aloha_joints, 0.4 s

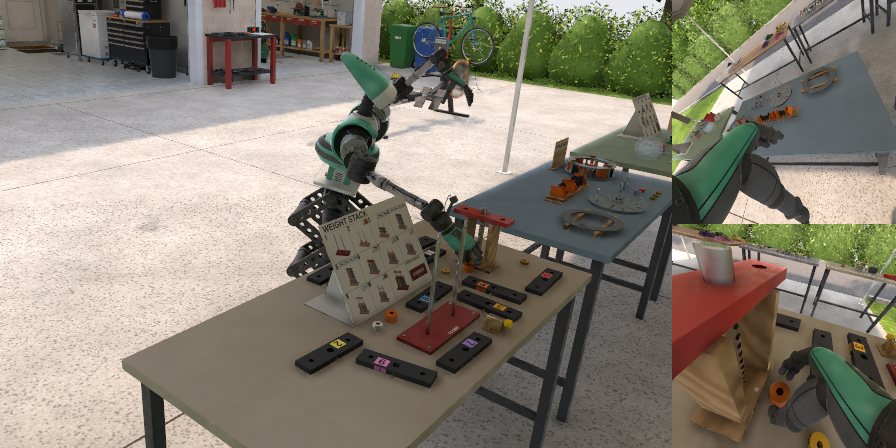R joints 91 81 -94 53 127 -42 -6, 546 -654 47, 21 38 -90, 86 -50 -1, 46, tips 15 18 124, 24 79 125, 6 79 125, -10 40 65, -21 39 59. L joints 148 60 -88 105 97 -98 46, 458 232 417, 0 0 -100, -100 0 0, 96, tips 15 12 123, 21 -106 124, 4 -106 125, -13 -107 122, -28 -104 102. Torso joints 185. Base. Camera 410 -2625 907, -15 92 -37, 98 18 5
[2.580, 1.043, -1.542, 1.829, 1.694, -1.713, 0.798, 1.00, 0.015, 0.012, 0.123, 0.021, -0.106, 0.124, 0.004, -0.106, 0.125, -0.013, -0.107, 0.122, -0.028, -0.104, 0.102, 1.587, 1.415, -1.633, 0.920, 2.224, -0.735, -0.105, 0.48, 0.015, 0.018, 0.124, 0.024, 0.079, 0.125, 0.006, 0.079, 0.125, -0.010, 0.040, 0.065, -0.021, 0.039, 0.059, 0.185, 0.000, 0.000, 0.000]

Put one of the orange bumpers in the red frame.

[2.579, 1.043, -1.542, 1.829, 1.694, -1.713, 0.798, 1.00, 0.015, 0.012, 0.123, 0.021, -0.106, 0.124, 0.004, -0.106, 0.125, -0.013, -0.107, 0.122, -0.028, -0.104, 0.102, 1.517, 1.368, -1.626, 0.850, 2.311, -0.704, -0.181, 0.51, 0.015, 0.014, 0.124, 0.024, 0.079, 0.125, 0.006, 0.079, 0.125, -0.010, 0.040, 0.066, -0.022, 0.039, 0.060, 0.185, 0.000, 0.000, 0.000]
